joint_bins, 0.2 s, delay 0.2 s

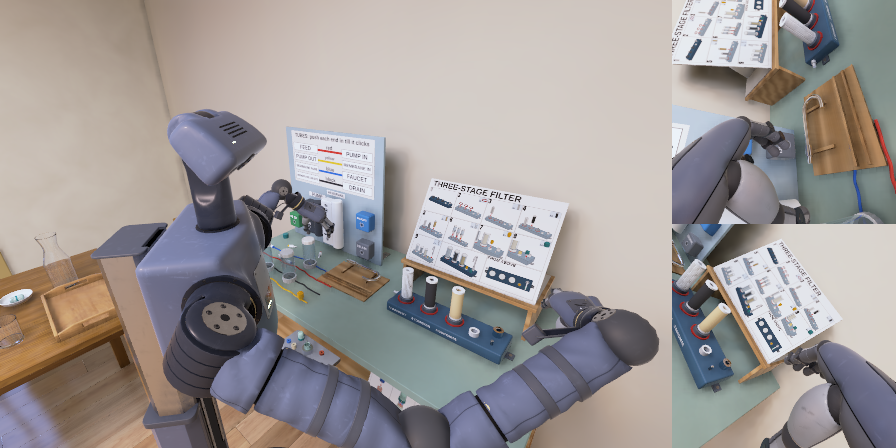R joints 60 17 -14 63 73 -83 -62, 697 -140 260, 29 31 -91, 22 90 38, 96, tips 15 -12 123, 21 106 124, 4 106 125, -13 107 122, -28 104 102. L joints -39 36 75 129 76 -86 -46, 265 544 191, 15 35 -93, -92 39 -1, 68, tips 15 -6 124, 24 -88 126, 6 -88 125, -10 -40 66, -21 -39 59. Torso joints 748. Base. Camera 213 -602 742, 9 91 -41, 99 -12 -3

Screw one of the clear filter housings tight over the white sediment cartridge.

128 128 128 128 128 128 128 255 128 128 128 128 128 128 128 128 128 128 128 128 128 128 128 120 121 152 112 143 116 104 180 128 128 128 128 128 128 128 128 128 128 128 128 128 128 128 128 128 128 128
